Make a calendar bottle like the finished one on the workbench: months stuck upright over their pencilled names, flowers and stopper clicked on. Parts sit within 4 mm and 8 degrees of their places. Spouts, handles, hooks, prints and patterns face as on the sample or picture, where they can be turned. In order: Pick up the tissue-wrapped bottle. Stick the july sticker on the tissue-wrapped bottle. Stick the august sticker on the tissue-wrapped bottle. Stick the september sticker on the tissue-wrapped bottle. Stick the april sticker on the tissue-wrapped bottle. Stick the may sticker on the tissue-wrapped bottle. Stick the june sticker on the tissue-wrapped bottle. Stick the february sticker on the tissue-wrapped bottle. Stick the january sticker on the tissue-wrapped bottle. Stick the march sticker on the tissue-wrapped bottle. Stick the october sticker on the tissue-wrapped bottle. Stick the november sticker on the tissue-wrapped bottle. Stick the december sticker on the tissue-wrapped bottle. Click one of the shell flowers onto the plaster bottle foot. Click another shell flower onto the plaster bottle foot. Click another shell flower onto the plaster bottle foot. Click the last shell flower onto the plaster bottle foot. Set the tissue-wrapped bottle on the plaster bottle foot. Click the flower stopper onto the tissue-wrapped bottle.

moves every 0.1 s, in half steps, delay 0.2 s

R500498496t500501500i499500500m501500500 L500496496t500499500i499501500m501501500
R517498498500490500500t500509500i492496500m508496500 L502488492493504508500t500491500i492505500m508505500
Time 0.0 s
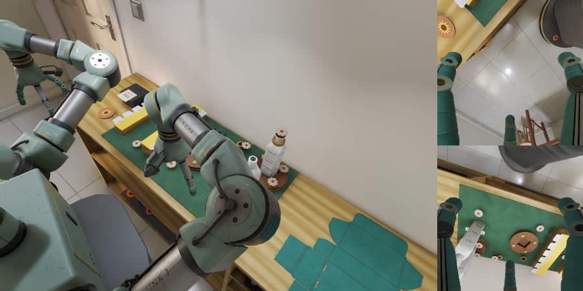C549 R476645352500600500440500580142t500418647i571541647m429541647e511584291 L350649431500600500560500420142t500582647i571459647m429459647e416607418

R542500498500476500500t500512500i490494500m510494500 L508472485481512524500t500488500i490506500m510506500
R570502499500464500500t500511500i491494500m509494500 L515458478469518539500t500489500i490505500m510505500
R589502500500462500500t500507499i491495499m509495499 L523448472459522550500t500492500i491505500m510505500
R596502501500464500500t500506500i491495500m509495500 L526446468453520555500t500494500i490505500m510505500
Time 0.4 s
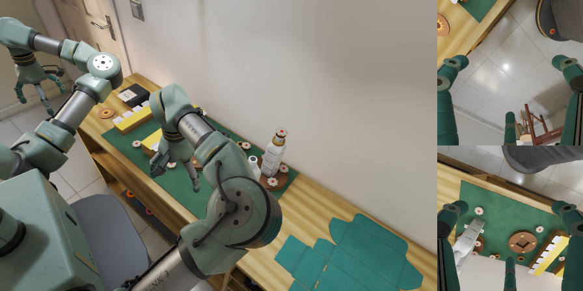C549 R482645353500600500431500573124t500430647i561535647m439535647e513585289 L351645429488599491555499417124t500570647i561465647m439465647e421610416

R596502501500466500500t500505500i491495500m509495500 L523446467448518555500t500495500i491506500m509506500
R593502500502468499500t500506500i490494500m510494500 L520446466447512554500t500495500i491506500m509506500
R593500500502468499500t500507500i490494500m510494500 L522446465446508552500t500493500i490506500m510506500
R593500500502470499500t500508500i490494500m510494500e509508495 L527446465444502553500t500492500i490505500m510506500e543570474
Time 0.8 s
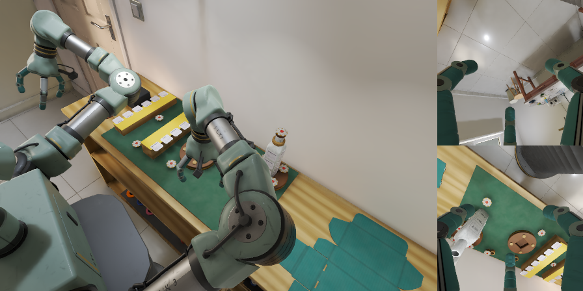C549 R500646353499600500417500556102t500437647i549529647m451529647e517587285 L354636423455582466547490412102t500563647i550472647m451472647e432622412

R595502499500470500500t500508500i490494500m510494500e510514497 L529446466443498551500t500491500i490505500m510506500
R596502501500470500500t500508500i490494500m510494500 L535446468442492549500t500492500i490506500m510506500
R596502501502468499500t500508500i490494500m510494500 L538446470442486549500t500492500i490506500m511506500
R594502502501466497500t500509500i491495500m509495500 L543448470444478548500t500492500i489506500m511506500
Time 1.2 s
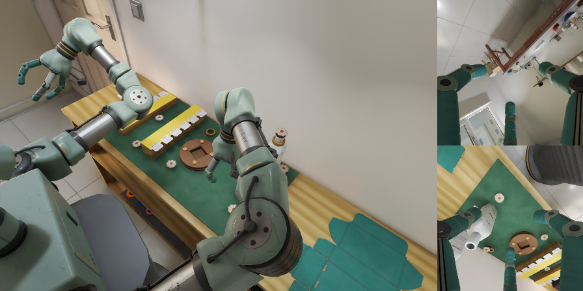C549 R517646354499600500408499540076t500448647i537521647m463522647e519589283 L359625416434548443553476418076t500552647i538478647m463479647e439634408

R593502500501464497500t500512500i495497500m505497500 L548452472445470546500t500489500i489506500m511506500
R589502500499464498500t500512500i496498500m503498500 L554456473450462543500t500488500i489507500m511506500
R580500500502462499500t500505500 L562460476455456543500t500487500i489507500m511506500
R556500499502468499500t500511497i484491494m516491494 L570464478463448541500t500487499i495503499m505503499
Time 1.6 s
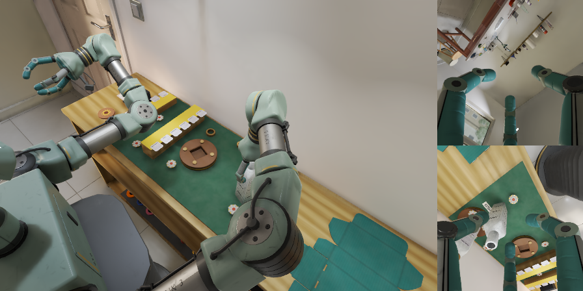C549 R534647354500600500402500520055t500461647i529517647m471517647e519591285 L368616411437506423572469438048t500539647i525486647m476486647e439647407

Rt500505500i500500499m501500500 L576472481470442541500t500487499i494503499m505503499
R507498496t500512497i488493495m512493495 L582482483480436538500t500487500
Rt500499501i507504502m493504502 L586492487489434538500t500496499i491505497m509505497e421574527
L586506490500434534500t500484491i476514485m524514485e380596535
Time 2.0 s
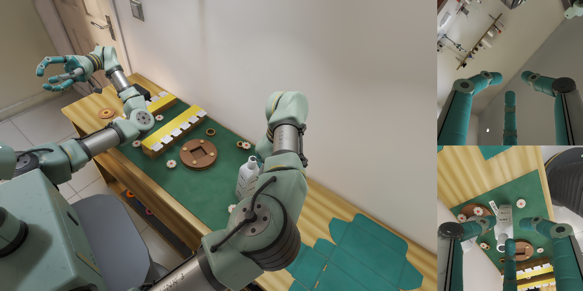C549 R541648355500600500400500506037t500471646i522513644m478513645e519593287 L382610408468476408594481472025t500523646i517490646m483490646e433657409

R498498496500500500500 L584518496511438533500t500494498i494503498m506503498e330608539
L581532499522440532500t500485494i487507492m513507492e287594540
L580546505532444530500t500506505i510492506m490492506e256556536
L574562510541446530500i510493505m490493505e250508530
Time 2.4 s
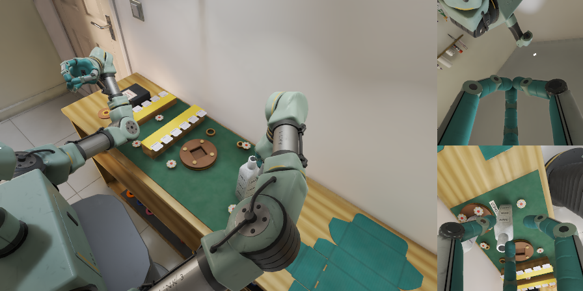C549 R541648355500600500400500506047t500468646i527516646m473516646e519593287 L399612408510477403600501510000t500511642i506498641m494498641e408673415

L566578517550452530500e263462524
L557590526556458531500e290424516
L544600535561464533500e320396508
L528606544565470533500e356382503
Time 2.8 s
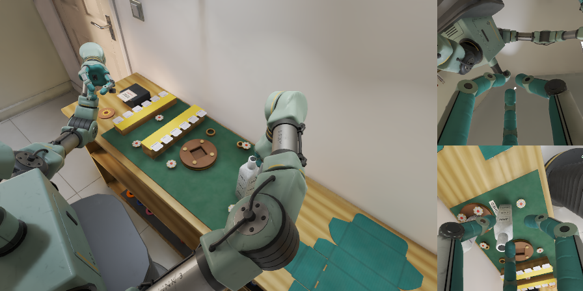C549 R541648355500600500400500506048t500468646i527516646m472516646e519593287 L412626411540508409591511540020t500518646i515491646m485491646e367671420

L510610552567478532500e392388497
L495612557565486533500e430408497
L481608562564490534500e457434496
L473604564561496533500
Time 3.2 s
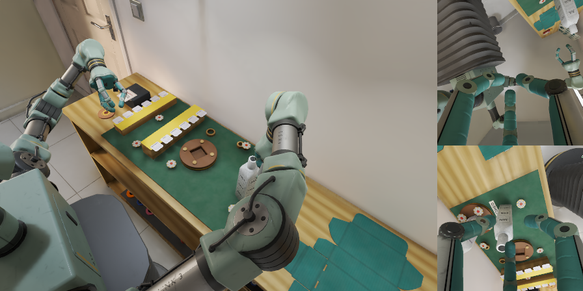C549 R541647355500600500400500506048t500468646i527516646m472516646e519593287 L416647421546549426581509557021t500518647i516491646m484491646e345652420

L468600567561500533500
L466598568559504534500
L466596571557508535500
L472594574557514535500
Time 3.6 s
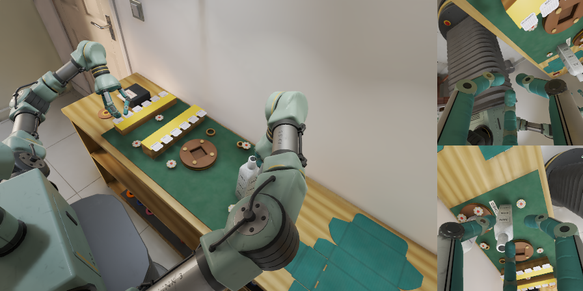C549 R541648355500600500400500506048t500468646i527516646m472516646e519593287 L410667434533581451580504560021t500518647i516491646m484491646e341644419

L483592578559518534500
L497584579558522532500
L513566570554524528500
L521544555544522522500
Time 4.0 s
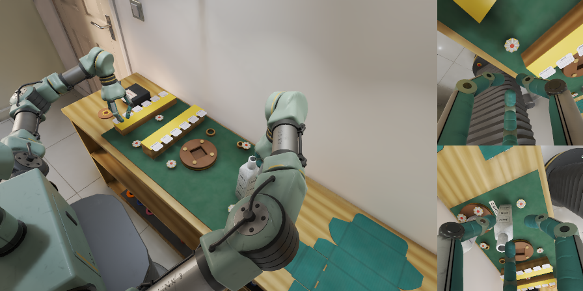C549 R541648355500600500400500506048t500468646i527516646m472516646e519593287 L406685450511598481585501553021t500518647i516491646m484491646e344644421

L517522532528514514500
hold
hold
hold
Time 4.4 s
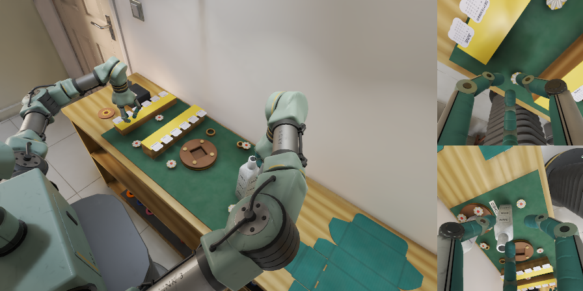C549 R541648355500600500400500506048t500468646i527516646m472516646e519593287 L409691458500600500590500544021t500518647i516491646m484491646e349647423

hold
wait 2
R500498496 L499496494
R499496494 L499494494
hold
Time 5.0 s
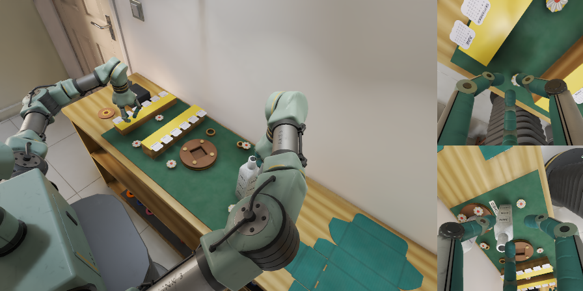C549 R541648355500600500400500506048t500468646i527516646m472516646e519593287 L409691458500600500590500544021t500518647i516491646m484491646e349647422

hold
hold
hold
B501504498
B504514493
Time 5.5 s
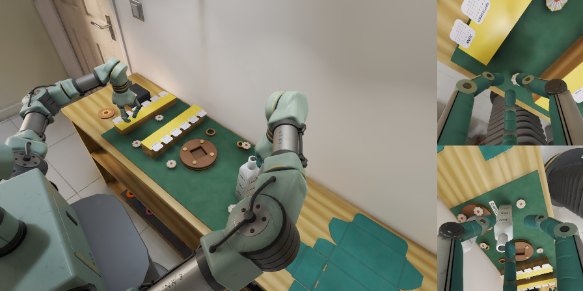C549 R541647354500600500400500506048t500468646i527516646m472516646e519593286 L409691458500600500590500544021t500518647i516491646m484491646e349647422

B508527487
B512539482
R494500510 B515548478
B517553475
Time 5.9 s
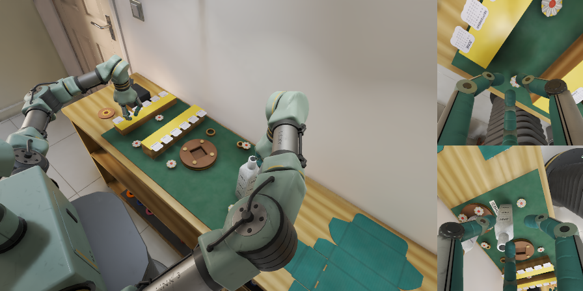C549 R541647356500600501400499508048t500468646i528516646m472516646e516593293 L411690463499600501591500542021t500518647i516491646m484491646e350647434

B517553475
B515548477
B512540481
B509529485
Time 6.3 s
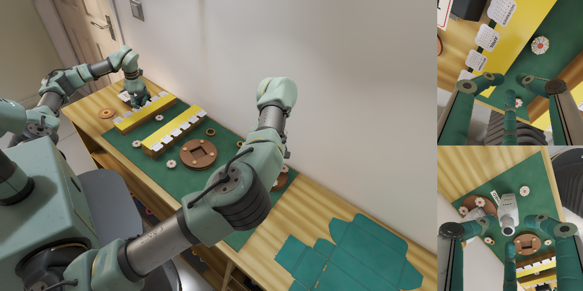C549 R537648371500600500401500515048t500468646i527516646m472516646e509593306 L416692487500600500594500535021t500518647i516491646m484491646e354647459

B505516492
hold
hold
hold
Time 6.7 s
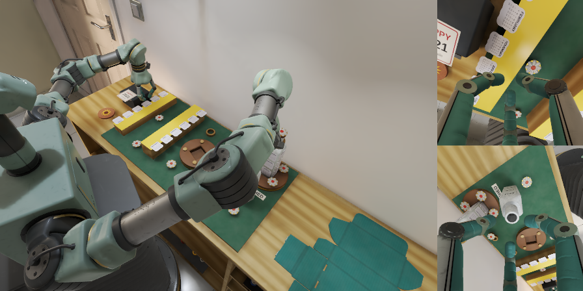C549 R537647377500600500402500519048t500468646i527516646m472516646e506593310 L419691496500600500595500532021t500518647i516491646m484491646e355647469

L497500500
hold
hold
hold
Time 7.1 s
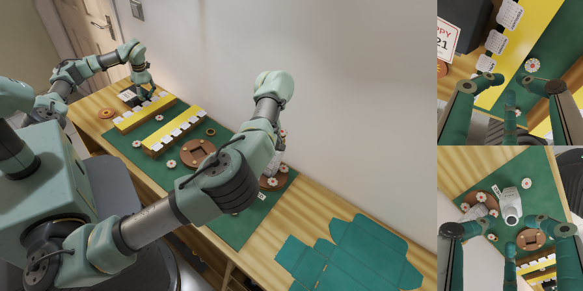C549 R537647375500600501402500519048t500468646i527516646m472516646e506593311 L419690495500600500595500532021t500518647i516491646m484491646e355647469

hold
hold
R498498497 L498520494
L495548494
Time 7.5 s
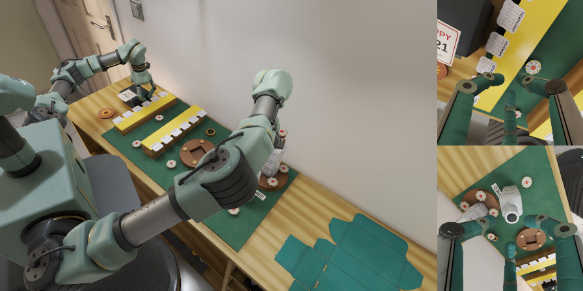C549 R537647376500600500402500519048t500468646i528516646m472516646e506593311 L419691496500600500595500532021t500518647i516491646m484491646e355647469

L494574492
L494578492
L497568492
L498554494
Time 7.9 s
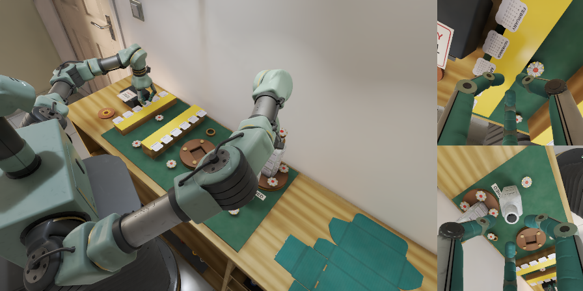C549 R536647376500600500402500519048t500468646i527516646m472516646e506593312 L418700495500600500595500532021t500518647i516491646m484491646e354651468

L499536496
L500522497
L499510498
L499510496
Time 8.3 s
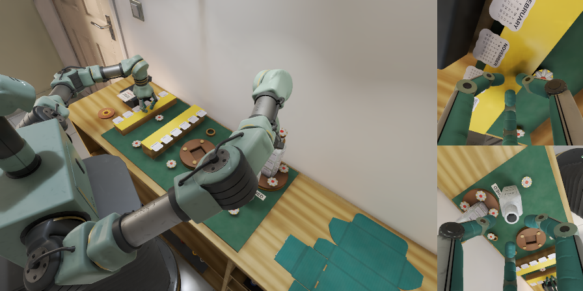C549 R536648376500600500402500519048t500468646i527516646m472516646e506593312 L418709494500600500595500532020t500518646i516491646m484491646e353654467

L499510491
L498510487
L498510480
L497510475t500501501i499500501m499500501
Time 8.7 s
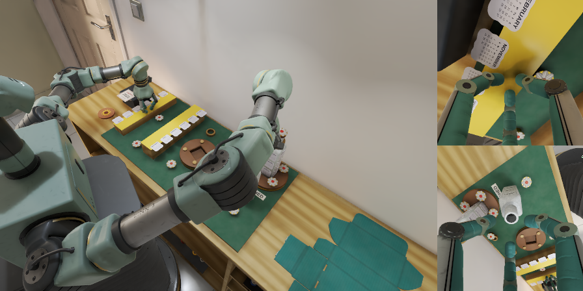C549 R536647376500600500402500519048t500468646i527516646m472516646e506593312 L418710494500600501595500532020t500518646i517491646m485491646e353654467

L498508470
L496508468t500502501m498499502
L496510468i499498501m497499502
L497510472i499497501
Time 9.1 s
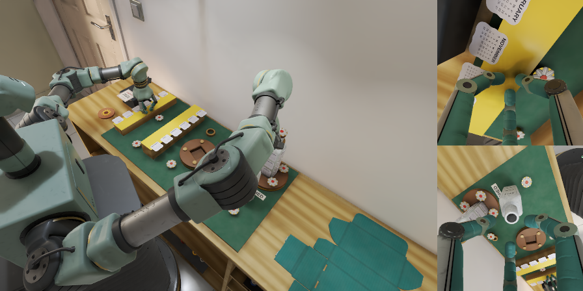C549 R536648376500600500402500519048t500468646i527516646m472516646e506593312 L418710491500600502595499532018t500517646i516493646m486492646e352654466

L496510478t500502501
L496510481m495498502
L497510485i499496501
Lm494497502
